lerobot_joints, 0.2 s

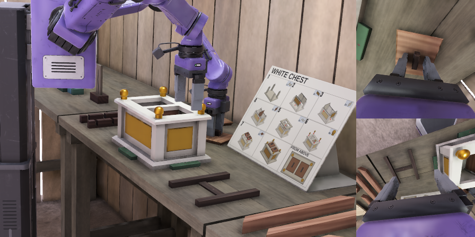R joints 148 52 34 132 -46 -78 64, 378 -214 1052, 0 0 -100, -30 95 0, 94. L joints 109 18 28 84 -42 -48 9, 539 196 850, 0 1 -100, 68 74 0, 42. Torso joints 821. Base. Camera 143 -1756 1417, 13 96 -26, 99 -12 5
{"right_j1.pos": 148.0, "right_j2.pos": 52.2, "right_j3.pos": 33.7, "right_j4.pos": 132.3, "right_j5.pos": -46.5, "right_j6.pos": -78.4, "right_j7.pos": 63.7, "right_grip.pos": 100, "left_j1.pos": 108.6, "left_j2.pos": 17.8, "left_j3.pos": 27.7, "left_j4.pos": 84.0, "left_j5.pos": -41.7, "left_j6.pos": -47.7, "left_j7.pos": 8.9, "left_grip.pos": 45, "t1.pos": 820.5, "forward.pos": 0.0, "left.pos": 0.0, "turn_left.pos": 0.0}

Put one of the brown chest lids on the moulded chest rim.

{"right_j1.pos": 148.0, "right_j2.pos": 52.2, "right_j3.pos": 33.7, "right_j4.pos": 132.3, "right_j5.pos": -46.5, "right_j6.pos": -78.4, "right_j7.pos": 63.6, "right_grip.pos": 100, "left_j1.pos": 108.6, "left_j2.pos": 17.8, "left_j3.pos": 27.7, "left_j4.pos": 84.1, "left_j5.pos": -41.8, "left_j6.pos": -47.7, "left_j7.pos": 8.9, "left_grip.pos": 7, "t1.pos": 820.5, "forward.pos": -0.1, "left.pos": 0.0, "turn_left.pos": 0.0}
